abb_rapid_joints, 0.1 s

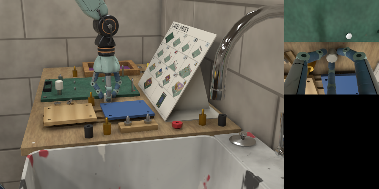R joints -20 29 110 -5 34 42, 420 165 23, 0 0 -100, 95 -30 0, 31, tips 0 -22 147, 21 12 146, -21 12 146. Torso joints 268. Base. Camera 543 -974 391, 0 95 -30, 100 0 1
MoveAbsJ [-20.4,28.9,109.7,-4.9,33.9,42.0], vmax, fine, tool0;
g_MoveTo 31.2;
Set_thumb [0.0,-22.4,146.6];
Set_index [20.8,11.7,146.4];
Set_middle [-21.3,12.2,146.3];
Set_torso [268.2];
Set_base [0.0,0.0,0.0];

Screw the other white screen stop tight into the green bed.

g_MoveTo 22.0;
Set_thumb [0.0,-16.5,146.6];
Set_index [16.2,9.3,146.4];
Set_middle [-16.6,9.8,146.3];
